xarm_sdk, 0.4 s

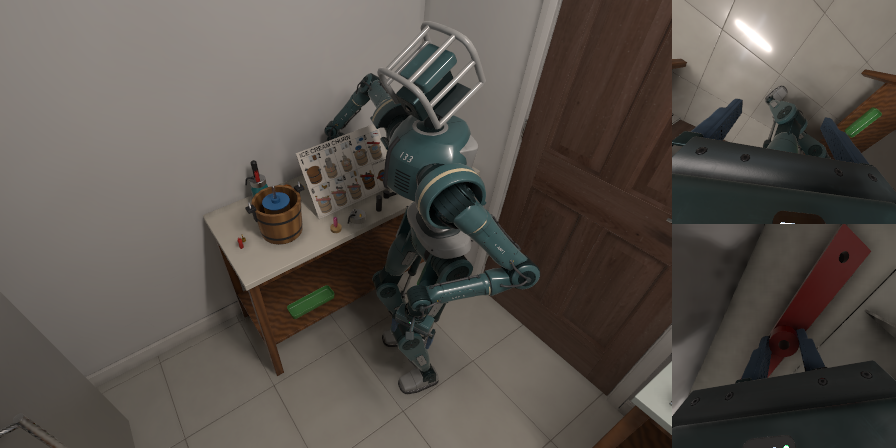R 197 -662 798, 1 0 -100, -92 39 -1, 37. L 160 301 753, 3 -2 -100, 69 -72 4, 110. Base. Camera 500 973 1939, -13 -73 -68, -97 22 -6
right.set_servo_cartesian([197.1, -661.7, 798.1, -179.5, -0.1, -113.0])
right.set_gripper_position(282)
left.set_servo_cartesian([159.7, 301.4, 752.9, 177.9, -0.3, 43.7])
left.set_gripper_position(850)
base.move(0.0, 0.0, 0.0)

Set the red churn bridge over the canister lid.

right.set_servo_cartesian([196.4, -661.2, 901.5, -179.4, 0.0, -113.0])
right.set_gripper_position(0)
left.set_servo_cartesian([159.4, 302.0, 752.8, 177.8, -0.3, 43.7])
